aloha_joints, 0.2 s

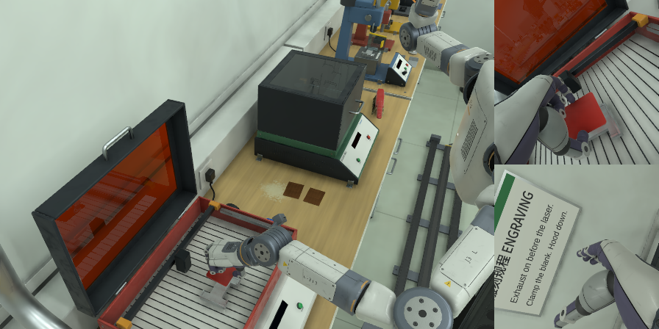R joints 75 64 1 125 51 -98 134, 431 -400 814, 90 41 16, 44 -88 -20, 96, tips 15 -12 123, 21 106 124, 4 106 125, -13 107 122, -28 104 102. L joints 49 51 -57 84 51 -43 21, 669 307 179, 15 -4 -99, -96 22 -16, 33, tips 15 -14 113, 16 -79 114, 6 -45 62, -10 -42 56, -22 -41 51. Torso joints 822. Base. Camera 454 956 1078, 18 -75 -63, -97 -23 0
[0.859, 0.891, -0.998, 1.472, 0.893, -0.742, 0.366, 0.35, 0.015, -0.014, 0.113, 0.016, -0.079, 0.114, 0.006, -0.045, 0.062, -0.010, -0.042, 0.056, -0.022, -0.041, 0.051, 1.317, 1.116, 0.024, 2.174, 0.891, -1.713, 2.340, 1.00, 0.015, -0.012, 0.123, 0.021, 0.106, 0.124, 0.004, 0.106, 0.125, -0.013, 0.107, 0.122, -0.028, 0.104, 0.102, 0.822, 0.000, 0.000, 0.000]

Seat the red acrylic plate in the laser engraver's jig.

[0.928, 0.824, -1.031, 1.315, 1.013, -0.834, 0.237, 0.19, 0.015, -0.022, 0.111, 0.017, -0.072, 0.112, 0.006, -0.045, 0.062, -0.011, -0.042, 0.056, -0.021, -0.041, 0.052, 1.317, 1.116, 0.026, 2.175, 0.893, -1.714, 2.339, 1.00, 0.015, -0.012, 0.123, 0.021, 0.106, 0.124, 0.004, 0.106, 0.125, -0.013, 0.107, 0.122, -0.028, 0.104, 0.102, 0.822, 0.000, 0.000, 0.000]
